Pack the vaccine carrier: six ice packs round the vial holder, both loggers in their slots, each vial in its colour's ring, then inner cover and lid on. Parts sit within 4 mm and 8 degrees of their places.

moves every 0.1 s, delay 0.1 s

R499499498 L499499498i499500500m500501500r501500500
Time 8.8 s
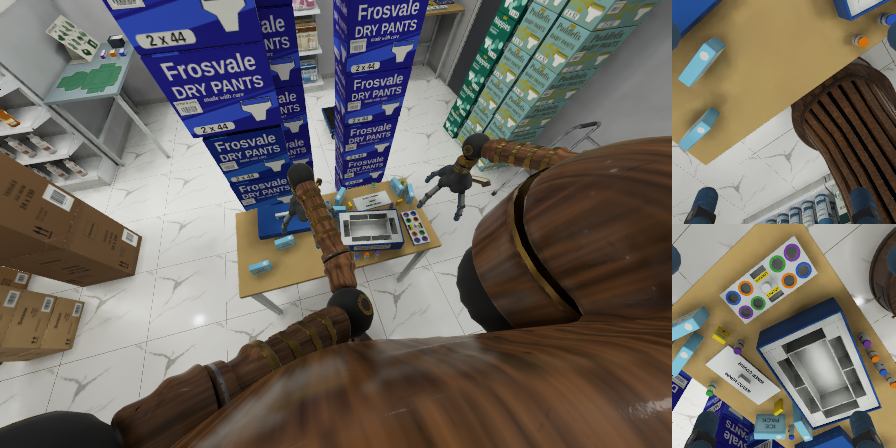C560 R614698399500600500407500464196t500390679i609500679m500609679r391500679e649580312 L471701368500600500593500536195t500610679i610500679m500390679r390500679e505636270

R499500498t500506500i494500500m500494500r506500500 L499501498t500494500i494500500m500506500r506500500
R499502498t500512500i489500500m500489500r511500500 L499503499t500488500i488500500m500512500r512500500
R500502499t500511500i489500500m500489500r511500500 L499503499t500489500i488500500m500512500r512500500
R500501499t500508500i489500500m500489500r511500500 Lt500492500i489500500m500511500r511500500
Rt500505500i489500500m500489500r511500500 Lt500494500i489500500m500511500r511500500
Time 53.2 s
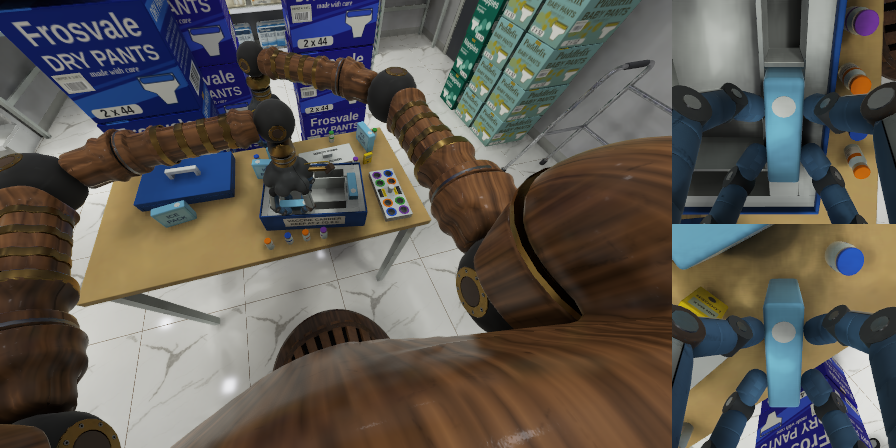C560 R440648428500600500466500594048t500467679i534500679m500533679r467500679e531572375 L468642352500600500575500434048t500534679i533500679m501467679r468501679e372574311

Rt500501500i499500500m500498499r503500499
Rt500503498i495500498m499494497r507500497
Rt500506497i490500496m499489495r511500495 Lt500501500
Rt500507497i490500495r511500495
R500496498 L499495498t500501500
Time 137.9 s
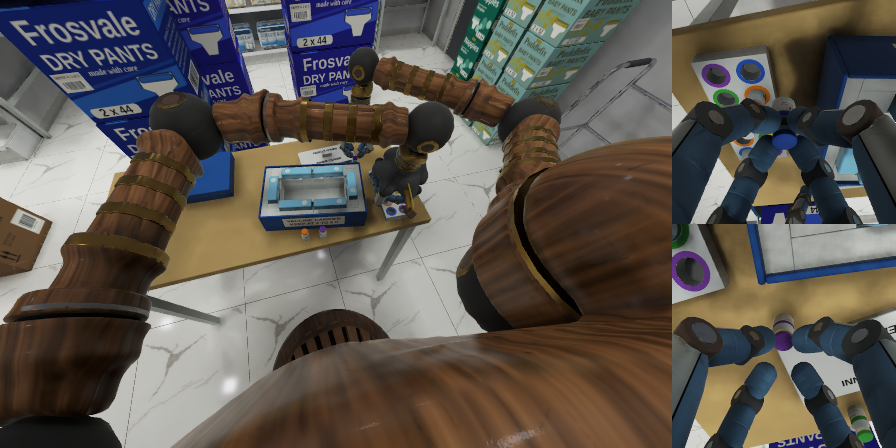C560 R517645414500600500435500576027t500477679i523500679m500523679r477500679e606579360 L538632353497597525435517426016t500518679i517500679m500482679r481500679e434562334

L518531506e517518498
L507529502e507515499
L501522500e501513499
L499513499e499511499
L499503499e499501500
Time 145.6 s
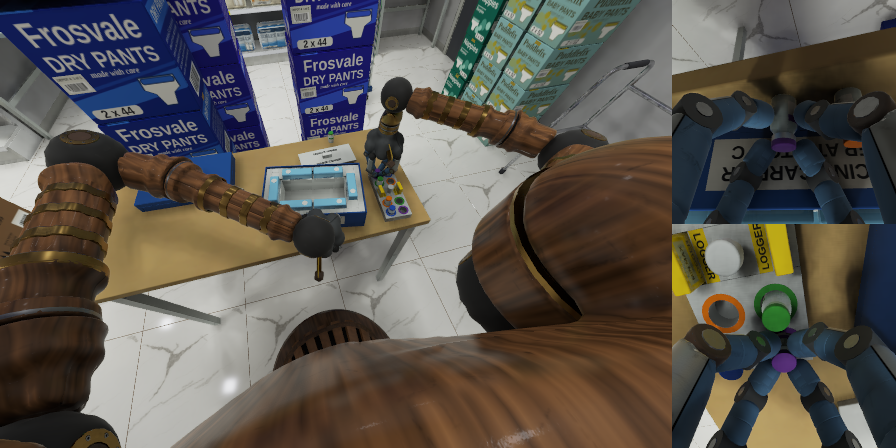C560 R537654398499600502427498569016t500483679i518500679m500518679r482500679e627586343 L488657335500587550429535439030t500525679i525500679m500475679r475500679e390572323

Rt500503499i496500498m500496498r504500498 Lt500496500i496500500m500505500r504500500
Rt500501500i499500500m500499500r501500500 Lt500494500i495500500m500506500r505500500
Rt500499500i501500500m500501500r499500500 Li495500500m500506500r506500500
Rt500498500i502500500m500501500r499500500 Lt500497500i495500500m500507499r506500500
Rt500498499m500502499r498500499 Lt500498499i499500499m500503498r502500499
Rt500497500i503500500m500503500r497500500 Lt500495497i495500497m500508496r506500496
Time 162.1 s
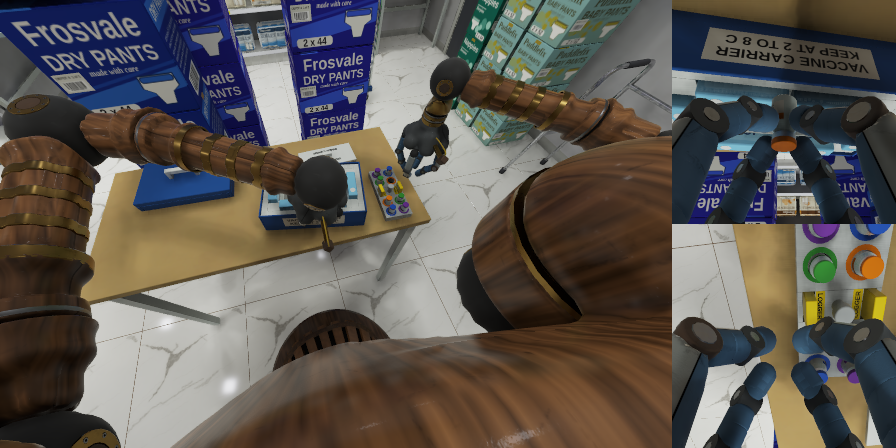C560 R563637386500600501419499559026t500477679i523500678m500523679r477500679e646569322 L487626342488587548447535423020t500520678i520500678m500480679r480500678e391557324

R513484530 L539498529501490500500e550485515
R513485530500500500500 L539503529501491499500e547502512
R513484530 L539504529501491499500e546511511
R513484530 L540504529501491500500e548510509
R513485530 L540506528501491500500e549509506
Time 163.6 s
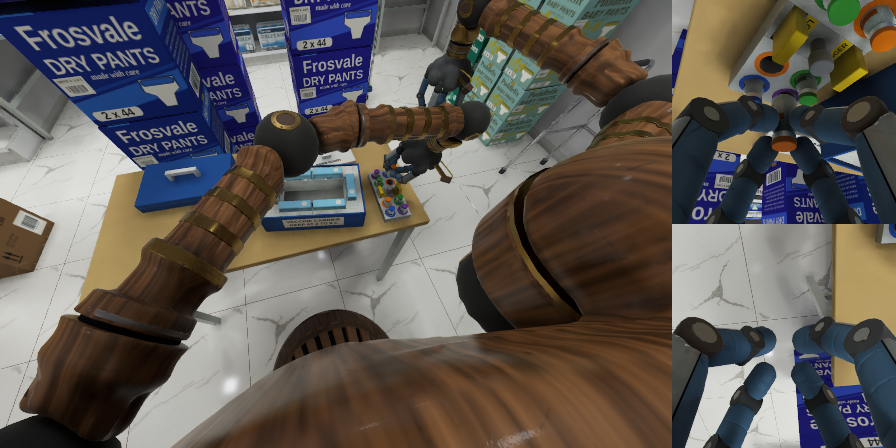C560 R582621431500600499419500559026t500477679i523500678m500523679r477500679e633559340 L550644389463587533497534406020t500520678i520501678m500480679r480500678e480568325

L501519502
R499498499 L498511500
hold
hold
hold
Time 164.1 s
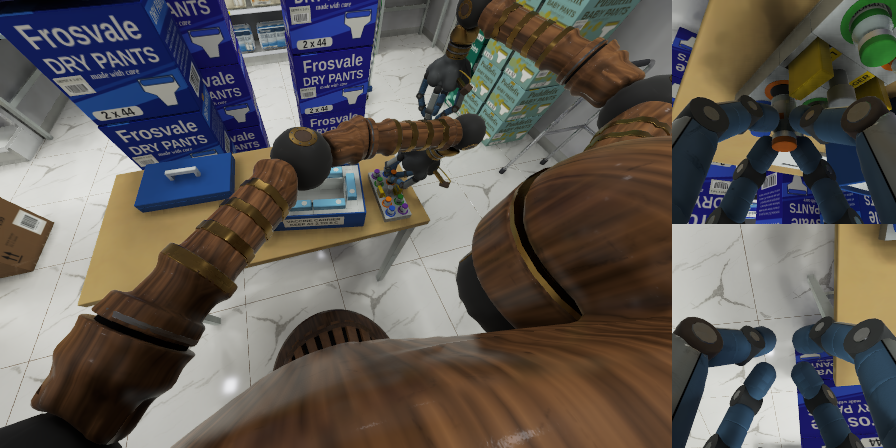C560 R582621431500600500419500559026t500477679i523500678m500523679r477500679e633559340 L550650390462586534498536407020t500520678i520501678m500481679r480500678e482571324

L499500499498500498500
L499500499497500497500
L498500500497500497500
L499500499497500497500
L499500499498500498500
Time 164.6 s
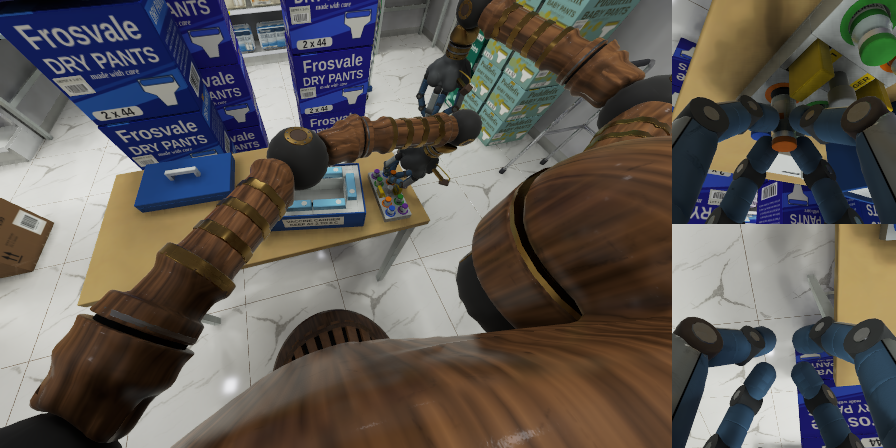C560 R582621431500600500419500559026t500477679i523500678m500523679r477500679e633559340 L550650390466589530500532405020t500520678i520501678m500481679r480500678e481571324

L499501498
L499503498
L499504499
L499505499
L499505498
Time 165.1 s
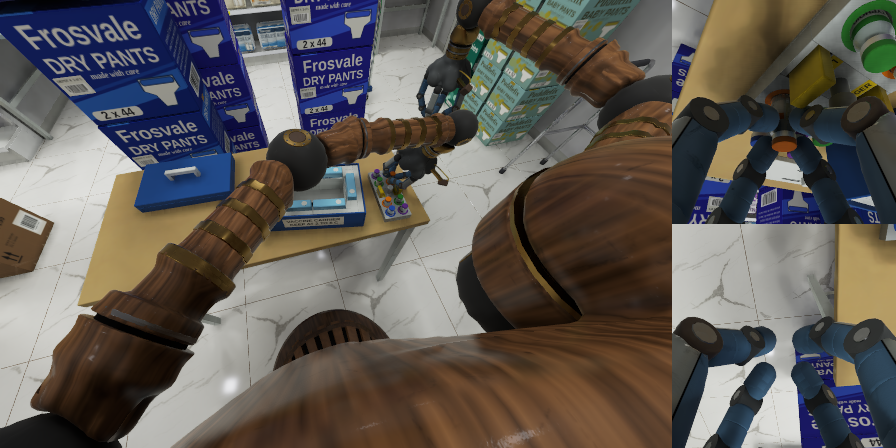C560 R582621431500600500419500559026t500477679i523500678m500523679r477500679e633559340 L550652390467590529500530405020t500520678i520501678m500481679r480500678e480573325

L499505498
L500505498
L500506498
L499505498
Li496500498m499504498r503500499
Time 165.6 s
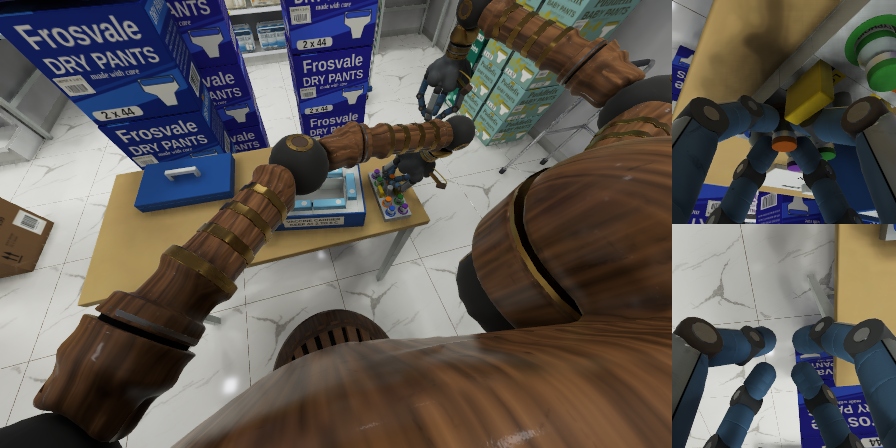C560 R582621431500600500419500559026t500477679i523500678m500523679r477500679e633559340 L550656390467590529500530405020t500520678i520501678m500481679r480500678e481575324

L499500499500500500500t500497499i496500499
hold
Li496501498
L499499499i495501497m499505497r505500498
hold
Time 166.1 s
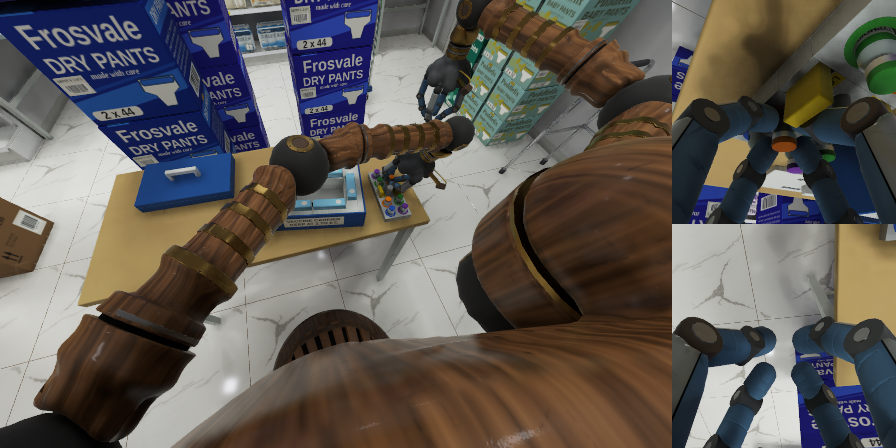C560 R582621431500600500419500559026t500477679i523500678m500523679r477500679e633559340 L550656390467590528500530405020t500519678i520500678m500480679r479500679e481575324

Lt500496498i496501498m500505498
Lr504499498
hold
hold
hold
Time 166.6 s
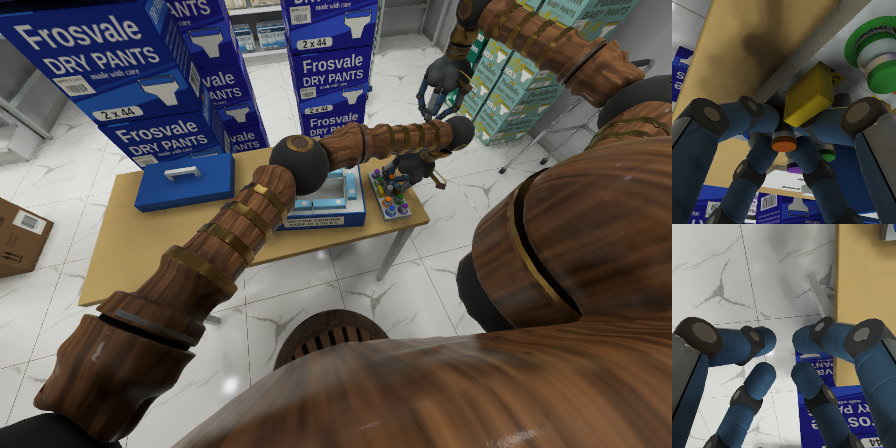C560 R582621431500600500419500559026t500477679i523500678m500523679r477500679e633559340 L550656390467590528500530405020t500519678i520500678m500480679r480500678e481575324

hold
hold
Lt500498499i498501499m500502499r502500499
Lt500501500i501500500m500499500r499500500
hold
L499499498t500502500i502500500m500498500r498500500
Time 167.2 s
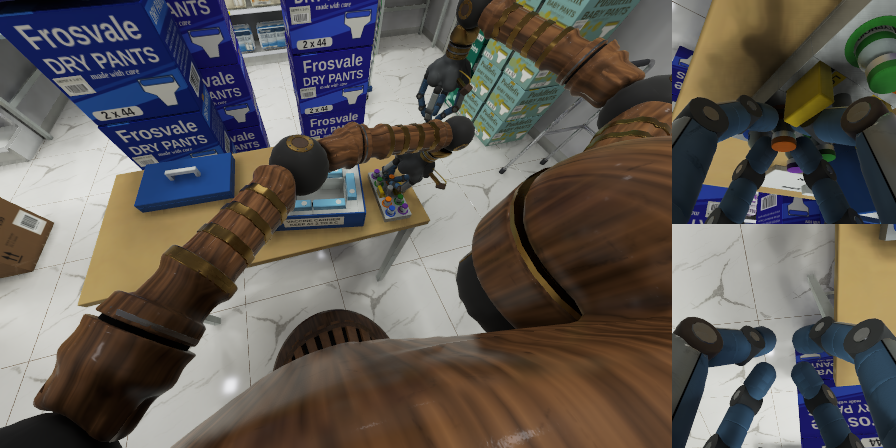C560 R582621431500600500419500559026t500477679i523500678m500523679r477500679e633559340 L550656390467590528500530405021t500520678i521500679m500479679r479500679e481575324

Lt500503500i502500500m500498500r498500500
Lt500504500i504500500m500497500r496500500
Lt500506501m500496500r497500500
Lm500497500
Lt500505501
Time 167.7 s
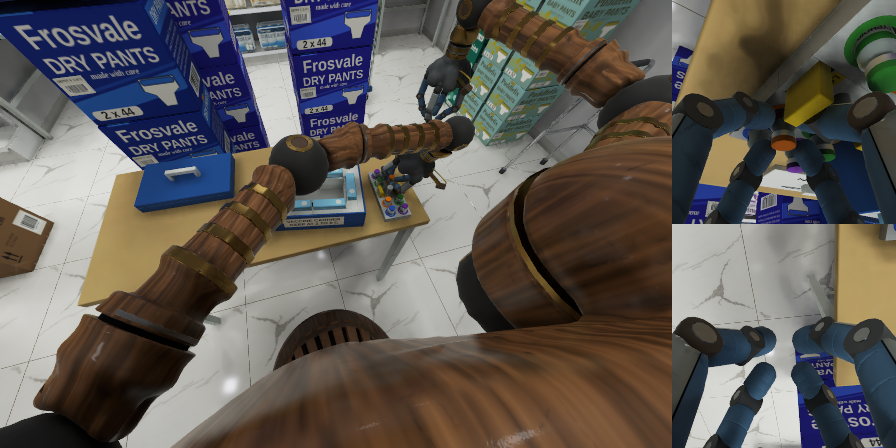C560 R582621431500600500419500559026t500477679i523500678m500523679r477500679e633559340 L550656390467590528500530405029t500524678i524500678m500475679r475500679e481575324

hold
L499494499t500504501
L499484499
L496474499t500502501
L492467498499500499500t500499500
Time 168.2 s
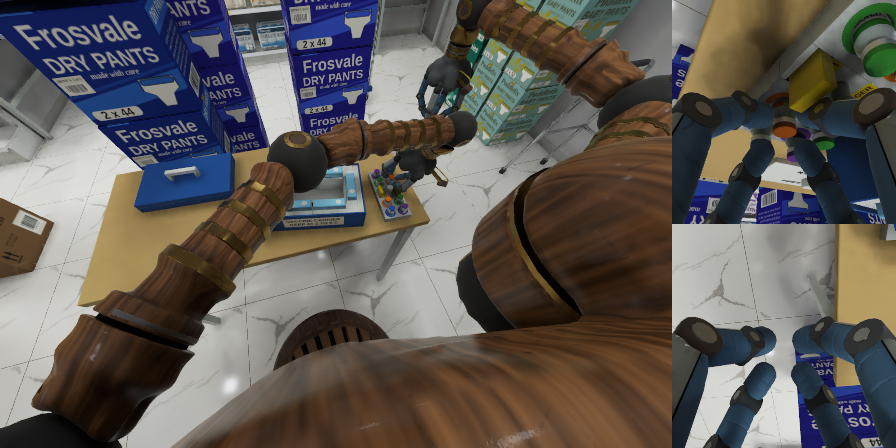C560 R582621431500600500419500559026t500477679i523500678m500523679r477500679e633559340 L550650390467590529500530405034t500528679i525500678m500474679r475500679e479572325

R496500494 L479469499498500498500i501500500r499500500e475484510
R491503487 L463474501497501497500e459487515
R485506478500499500500 L451481502496500496500t500499500e447492515
R479509469 L447484501496500496500e444494512
R476512463500499500500 L446487501496500497500e446495508
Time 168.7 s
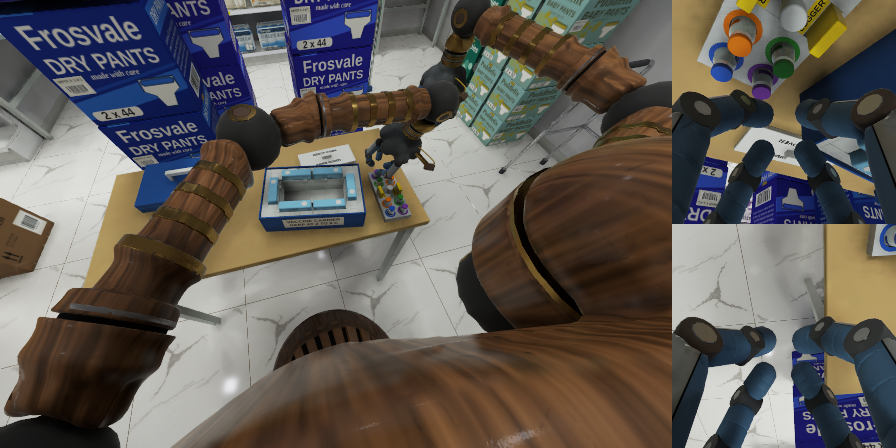C560 R578624424501600500419500559026t500477679i523500678m500523679r477500679e635560338 L533638390472593525500526404033t500526679i526500678m500474679r474500679e459566331

R475513460 L447488501496500497500
R474513459499499501500e506512492 L446489502496500496500
R473513460499499501500e504511494 L446490502495500496500
R473514461e503512495 L446490501496500496500
R473515460499498500500e502512497 L446491501496500497500
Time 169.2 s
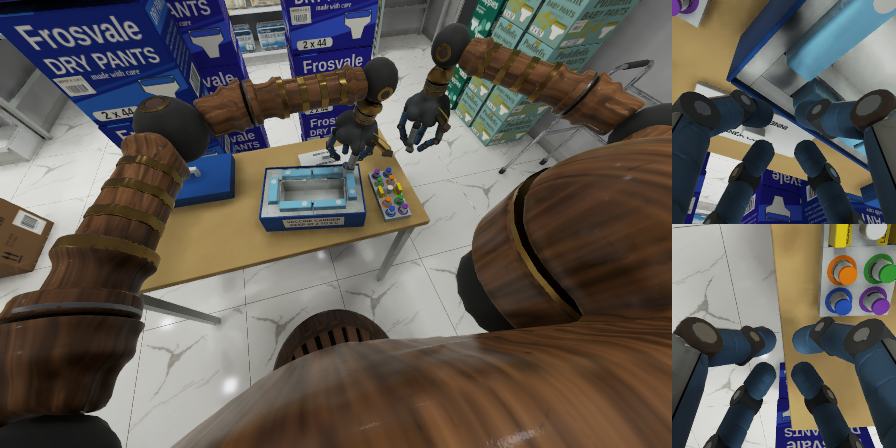C560 R562633401500600501418500557026t500477679i523500678m500523679r477500679e640568331 L501632392480596519501519402032t500526679i526500678m500474679r474500679e421564333

R474514461e502510498 L446490502496500497500
R475515461499499501500 L447490502496501496500
R477514465499499501500 L447489501496501496500
R480513470 L447490501496500497500e460500485
R486512478 L446490501496500497500e462496484
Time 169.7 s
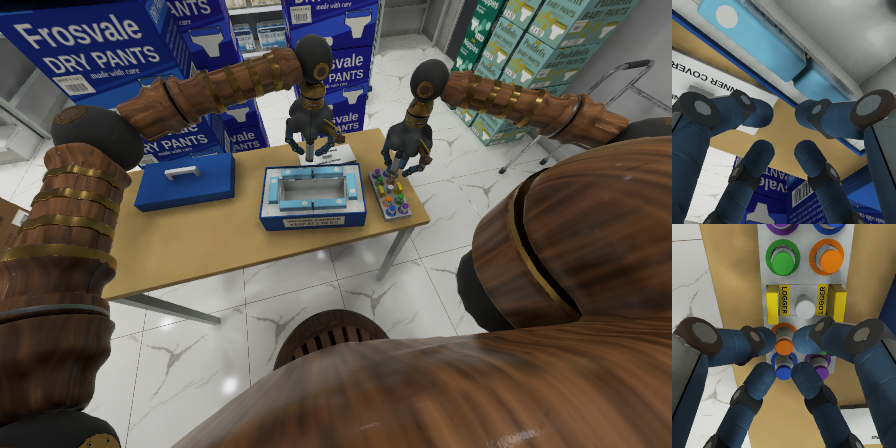C560 R550640383500600500417500555026t500477679i523500678m500523679r477500679e641571330 L474626393487598512501513401032t500526679i526500678m500474679r474500679e399564327

R492510486 L447490501496500496500
R496507493500499500500 L447490501496500496500
R498502497 L447491501496501497500e470499483
L447491502497501497500e473497483
L446491502497500497500e475501483
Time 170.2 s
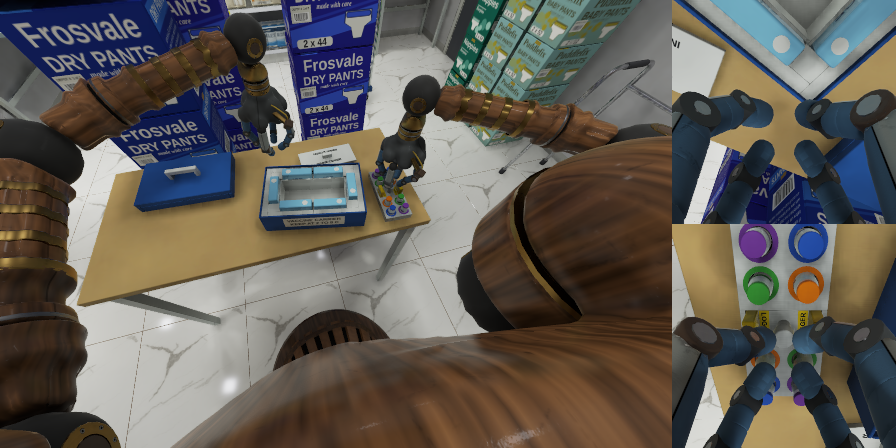C560 R547644378500600500416500555026t500477679i523500678m500523679r477500679e640574331 L445621394495600506500506400032t500526679i526500678m500474679r474500679e378562317

L450493501497500497500e479501485
L458496500497500497500e484501488
L469499500498500498500
L481504500499500499500
L492505499499500500500
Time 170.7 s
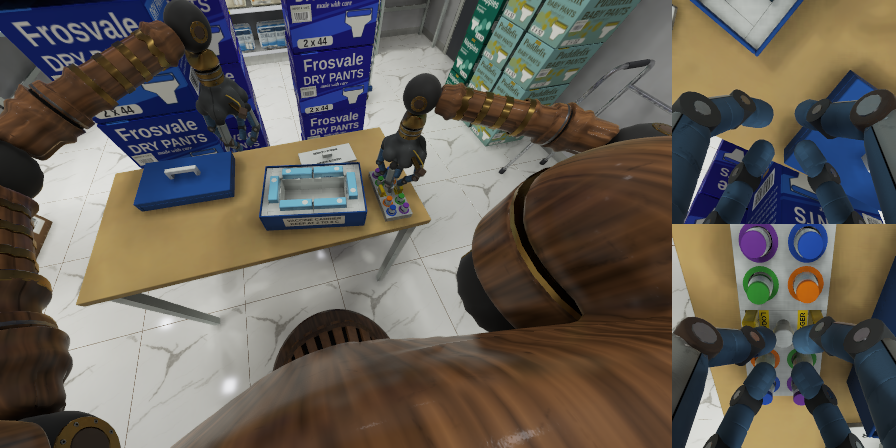C560 R547643378500600500416500555026t500477679i523500678m500523679r477500679e641574331 L422619395501600501500501400032t500526679i526500678m500474679r474500679e366563307

L497502498
hold
hold
R499500499
R499506499
R500512500
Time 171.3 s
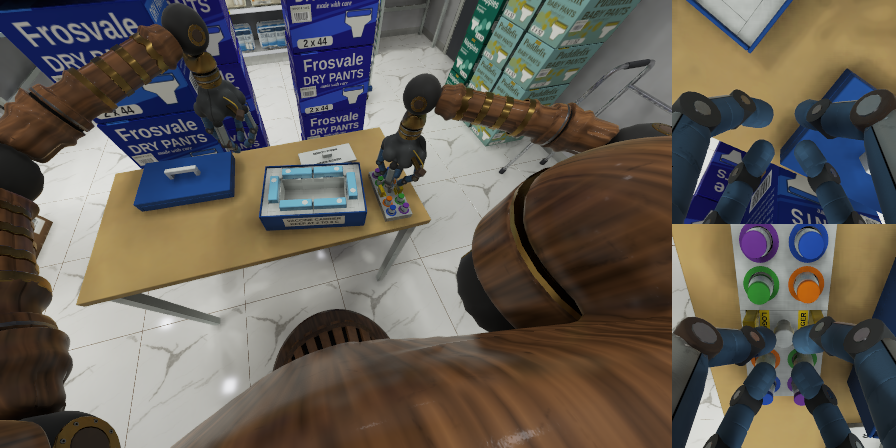C560 R547643378500600500416500555026t500477679i523500678m500523679r477500679e641574331 L421620395500600500500500400032t500526679i526500678m500474679r474500679e365563307

R500515500
R500516499 L500499499
R499514498
R499510498500500500500
R499505498
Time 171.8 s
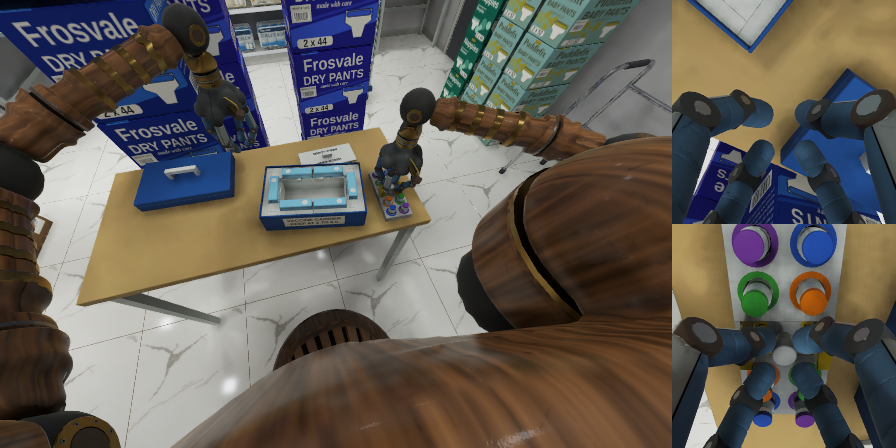C560 R547652378500600500416500555026t500477679i523500678m500523679r477500679e640579330 L422620395500600500500500400032t500526679i526500678m500474679r474500679e365563307

hold
hold
Rt500502500i498500500m500497500r502500500
Rt500505500i496500500m500495500r504500500
Rm500495500r504500500
